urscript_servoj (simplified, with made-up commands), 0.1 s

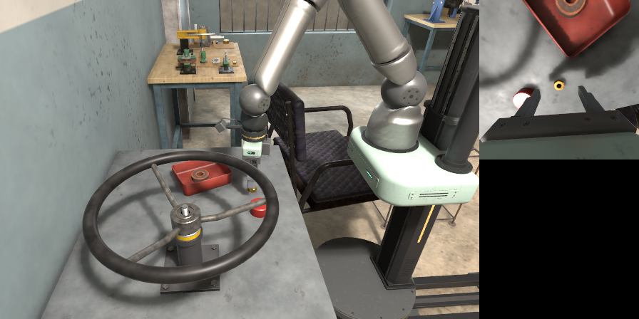R joints 5 32 22 118 -21 33 -136, 472 101 54, 0 0 -100, -20 -98 0, 76. Torso joints 485. Base. Camera 566 852 589, -6 -84 -54, -100 8 0
servoj([0.0955, 0.5606, 0.3893, 2.0665, -0.3752, 0.5825, -2.3815])
rq_move(79)
set_torso([0.485])
set_base([0.000, 0.000, 0.0000])

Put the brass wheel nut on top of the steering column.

servoj([0.0775, 0.5955, 0.3675, 2.0689, -0.3989, 0.5451, -2.3612])
rq_move(158)
